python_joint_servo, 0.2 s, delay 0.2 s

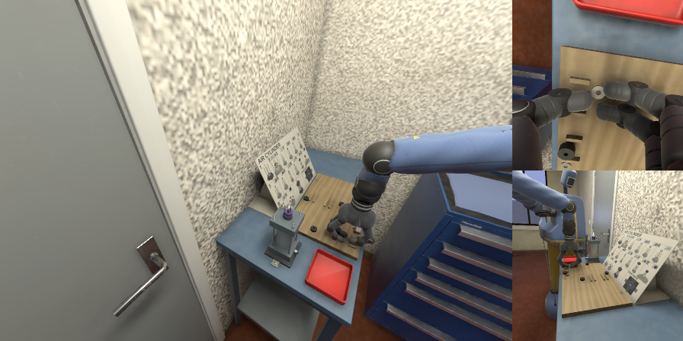R joints 114 42 -124 124 -67 5 93, 629 -229 20, 1 0 -100, 28 96 0, 7, tips 0 -17 158, 15 16 159, -15 9 159. Torso joints 634. Base. Camera 143 12 619, 81 17 -55, 20 -98 0
arm.servo_j([1.989, 0.740, -2.160, 2.160, -1.161, 0.081, 1.627])
arm.gripper.move(0.007)
arm.move_thumb(0.000, -0.017, 0.158)
arm.move_index(0.015, 0.016, 0.159)
arm.move_middle(-0.015, 0.009, 0.159)
torso.move(0.634)
base.move(0.000, 0.000, 0.000)

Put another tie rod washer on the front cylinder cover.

arm.servo_j([1.991, 0.741, -2.159, 2.161, -1.163, 0.085, 1.628])
arm.gripper.move(0.000)
arm.move_thumb(0.000, -0.013, 0.157)
arm.move_index(0.015, 0.013, 0.159)
